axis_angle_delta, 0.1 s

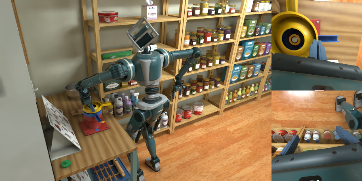R -4 -449 756, -1 0 -100, 0 100 0, 110. L 58 505 967, -13 -29 -95, -90 45 -1, 3. Base. Camera -1058 1156 1751, 64 -62 -45, -69 -72 0

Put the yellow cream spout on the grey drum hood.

right position: 0.0 0.0 0.0
left position: -0.1 0.1 -0.8; rotation: 0.06 -1.00 -0.02 0.1; gripper: 0.0
base: 0.0 0.0 0.0
